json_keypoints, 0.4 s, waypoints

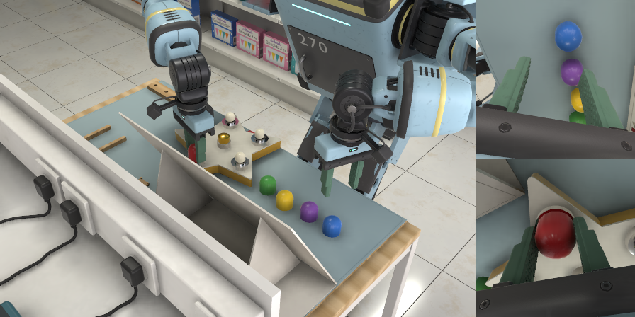R 517 -57 64, 0 1 -100, -23 -97 -1, 37. L 433 282 118, 1 0 -100, 92 -39 1, 51. Base. Camera 1117 694 809, -55 -56 -62, -71 71 -1
{"right": {"points": [517.8, -58.2, 184.2, 523.9, -29.4, 64.4, 510.8, -84.8, 64.0]}, "left": {"points": [431.9, 282.5, 237.8, 465.4, 268.4, 118.0, 399.8, 296.0, 117.6]}, "base": [0.0, 0.0, 0.000]}

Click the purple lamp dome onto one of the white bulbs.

{"right": {"points": [517.7, -58.4, 184.0, 525.6, -22.2, 64.3, 509.1, -92.2, 63.7]}, "left": {"points": [447.6, 239.8, 200.3, 480.9, 225.8, 80.5, 415.3, 253.5, 80.2]}}
